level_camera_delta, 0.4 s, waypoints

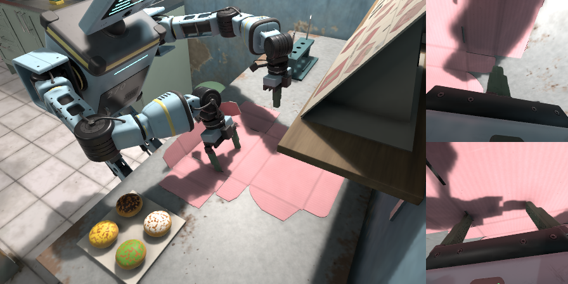R 27 641 632, 30 93 -20, 56 -1 83, 110. L 211 576 828, 8 99 -11, 63 3 77, 0. Camera 657, -2 67 74, 100 3 0

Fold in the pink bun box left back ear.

R500522500501499503501 L532527496503491499501
